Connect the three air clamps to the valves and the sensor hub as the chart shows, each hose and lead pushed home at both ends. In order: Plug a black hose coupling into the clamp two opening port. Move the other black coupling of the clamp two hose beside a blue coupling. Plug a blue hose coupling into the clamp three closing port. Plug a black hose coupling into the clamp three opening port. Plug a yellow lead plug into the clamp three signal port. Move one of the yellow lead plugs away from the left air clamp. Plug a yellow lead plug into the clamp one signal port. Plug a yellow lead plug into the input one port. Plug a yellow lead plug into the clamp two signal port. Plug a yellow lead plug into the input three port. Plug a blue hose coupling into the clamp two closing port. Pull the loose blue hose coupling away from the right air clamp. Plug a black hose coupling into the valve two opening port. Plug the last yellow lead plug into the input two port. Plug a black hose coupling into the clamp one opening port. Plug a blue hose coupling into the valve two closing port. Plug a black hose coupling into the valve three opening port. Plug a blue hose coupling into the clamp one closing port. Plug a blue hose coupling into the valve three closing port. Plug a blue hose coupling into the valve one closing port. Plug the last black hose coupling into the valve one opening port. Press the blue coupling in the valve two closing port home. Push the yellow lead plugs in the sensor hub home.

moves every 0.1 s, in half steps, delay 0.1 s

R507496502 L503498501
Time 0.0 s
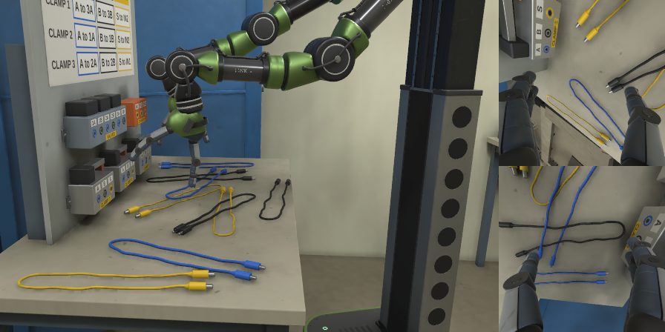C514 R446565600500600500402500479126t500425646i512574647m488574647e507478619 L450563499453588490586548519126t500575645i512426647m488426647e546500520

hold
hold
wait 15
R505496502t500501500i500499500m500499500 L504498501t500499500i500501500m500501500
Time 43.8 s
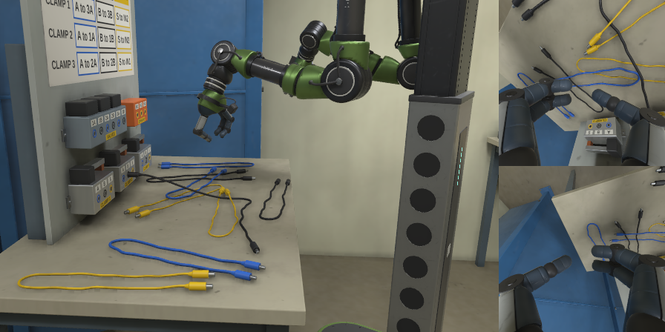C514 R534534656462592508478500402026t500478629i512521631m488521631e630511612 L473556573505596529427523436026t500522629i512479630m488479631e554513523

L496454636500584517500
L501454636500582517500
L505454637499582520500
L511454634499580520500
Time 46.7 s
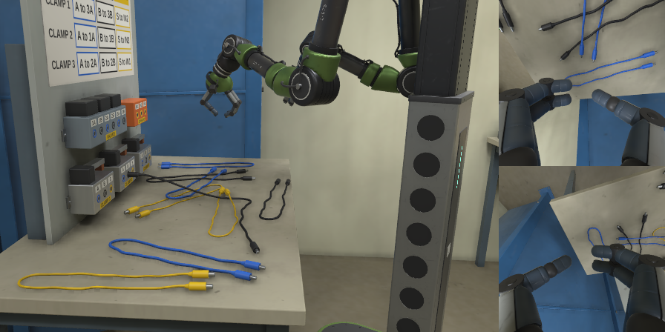C514 R534544656462592508478500402026t500478629i512521631m488521631e630521612 L476551621506598519404501529026t500522629i512479630m488479631e541520540

R501554497e502554499 L502554499e500554500
R501554497e502554499 L502554499e500554500
R502552499e500554500 L501552497e500554500
R502552499e502554499 L501552497e500554500
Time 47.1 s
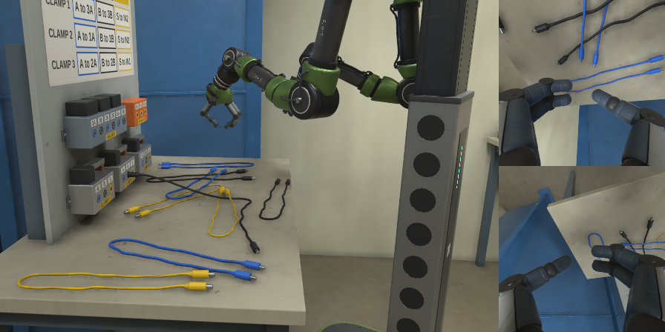C514 R534553656462592508478500402026t500478629i512521631m488521631e631530612 L476561621506598519404500529026t500522629i512479630m488479631e541529540

R502550499e500554500 L501550497e500554500
R501552497e500554500 L502552499e500554500
R501552497e500554500 L502552499e500554500
R501552497e500554500 L502552499e500554500
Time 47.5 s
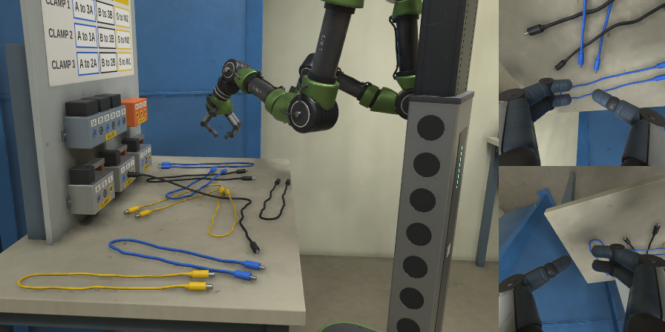C514 R534562656462592508478500402026t500478629i512521631m488521631e631539612 L476569621506598519404501529026t500522629i512479630m488479631e541538540

R502552499e500554500 L501552497e500554500
R502552499e500554500 L501550497e500554500
R502550499e500554500 L501550497e500554500
R501550497e500554500 L502550499e500554500
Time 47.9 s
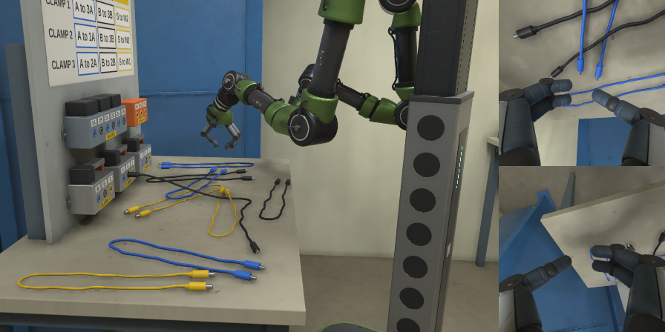C514 R534571656462592508478500402026t500478629i512521631m488521631e631547612 L476578621506598519404501529026t500522629i512479630m488479631e541547540

R501546497e498554501 L502546499e499554503
R501536497e496552501 L502536499e497550503
R502522499e496536501 L502522499e497534503
hold
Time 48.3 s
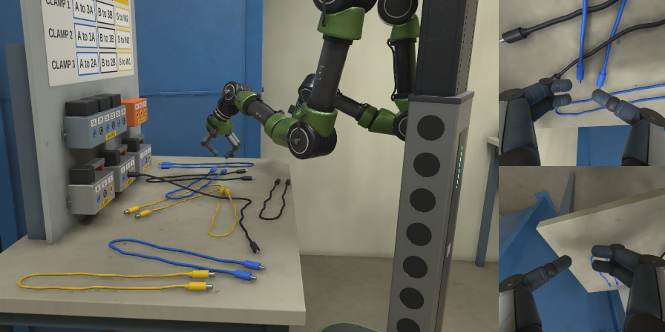C514 R534578656462592508478500402026t500478629i512521631m488521631e630556612 L476585621506598519404501529026t500522629i512479630m488479631e541555540

hold
hold
L501506496
L502510493
L502518493501498502500
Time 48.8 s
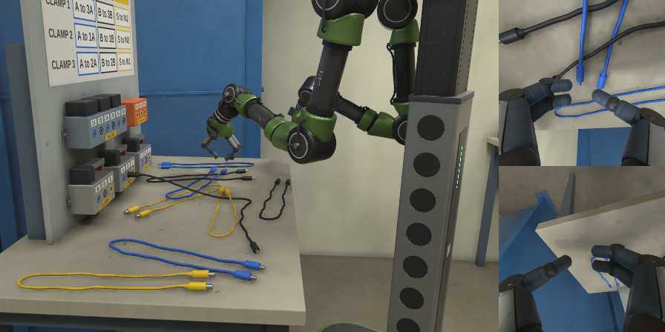C514 R535579656462592508478500402026t500478629i512521631m488521631e630556612 L476586621506598519404501529026t500522629i512479630m488479631e541555540

L504522494
L504524499
L505522502
hold
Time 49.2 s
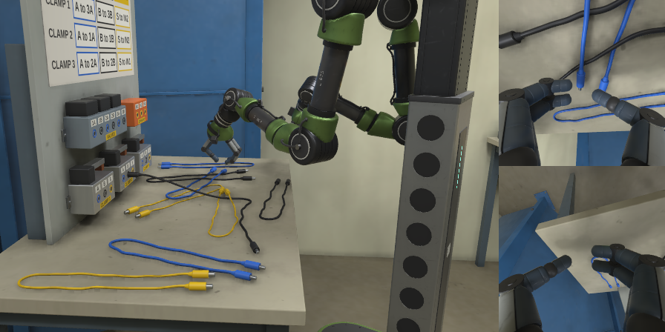C514 R534579656462592508478500402026t500478629i512521631m488521631e630556612 L476590620505598519404500528026t500522629i512479630m488479631e542556539

L503508501
hold
hold
hold
